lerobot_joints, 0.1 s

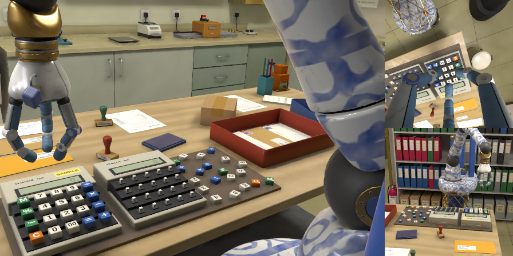R joints -40 25 -5 92 3 64 -11, 446 286 220, 0 1 -100, 71 70 0, 30, tips 0 -23 146, 20 11 146, -20 11 146. Torso joints 531. Base. Camera -152 367 487, 80 -48 -36, -49 -87 6
{"j1.pos": -39.7, "j2.pos": 24.7, "j3.pos": -4.6, "j4.pos": 91.7, "j5.pos": 2.8, "j6.pos": 63.6, "j7.pos": -10.6, "grip.pos": 21, "thumb_x.pos": 0.0, "thumb_y.pos": -23.3, "thumb_z.pos": 146.4, "index_x.pos": 19.8, "index_y.pos": 11.5, "index_z.pos": 146.5, "middle_x.pos": -19.8, "middle_y.pos": 11.5, "middle_z.pos": 146.5, "t1.pos": 531.1, "forward.pos": 0.0, "left.pos": 0.0, "turn_left.pos": 0.0}

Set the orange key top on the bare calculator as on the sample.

{"j1.pos": -39.8, "j2.pos": 24.7, "j3.pos": -4.6, "j4.pos": 91.6, "j5.pos": 2.8, "j6.pos": 63.6, "j7.pos": -10.5, "grip.pos": 21, "thumb_x.pos": 0.0, "thumb_y.pos": -24.1, "thumb_z.pos": 146.9, "index_x.pos": 20.1, "index_y.pos": 11.7, "index_z.pos": 146.6, "middle_x.pos": -20.1, "middle_y.pos": 11.7, "middle_z.pos": 146.6, "t1.pos": 531.1, "forward.pos": 34.6, "left.pos": -27.9, "turn_left.pos": 0.0}
